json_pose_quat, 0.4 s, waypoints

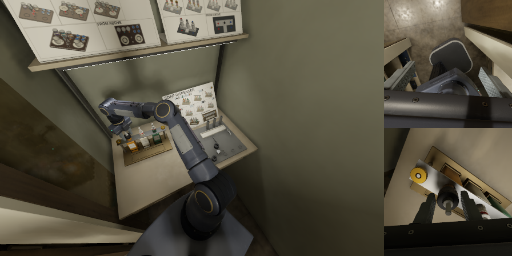R 649 -124 162, 0 0 -100, 31 -95 0, 43. L 169 386 390, 0 0 -100, 82 -57 0, 110. Base. Head -45 48. Camera 27 -55 778, 47 -47 -75, -71 -70 0
{"right": {"position": [0.649, -0.124, 0.162], "rotation": [0.000, 0.988, 0.154, -0.002], "gripper": 0.043}, "left": {"position": [0.169, 0.386, 0.390], "rotation": [0.002, 0.886, 0.464, -0.001], "gripper": 0.110}, "base": [0.000, 0.000, 0.000], "head": [-0.793, 0.843]}

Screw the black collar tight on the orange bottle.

{"right": {"position": [0.650, -0.124, 0.162], "rotation": [-0.004, 0.810, 0.587, -0.001]}}
